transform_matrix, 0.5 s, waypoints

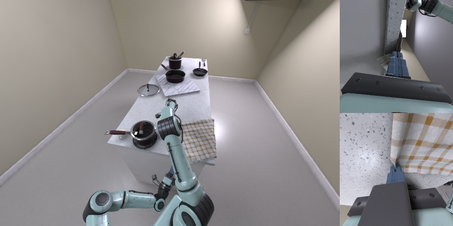R 408 -462 920, 5 21 -98, -96 27 0, 3. L 180 -308 890, 22 -93 29, -15 26 95, 2. Camera 10 -61 1624, 48 -54 -69, -75 -67 0
right matrix: -0.263 -0.963 0.053 0.408 -0.941 0.268 0.206 -0.462 -0.212 0.004 -0.977 0.920; gripper: 0.003
left matrix: 0.964 -0.149 0.219 0.180 0.251 0.259 -0.933 -0.308 0.082 0.954 0.287 0.890; gripper: 0.002

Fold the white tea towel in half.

right matrix: -0.262 -0.963 0.054 0.418 -0.941 0.268 0.206 -0.470 -0.213 0.003 -0.977 0.920; gripper: 0.005
left matrix: 0.984 -0.039 0.176 0.175 0.179 0.064 -0.982 -0.313 0.027 0.997 0.070 0.908; gripper: 0.000
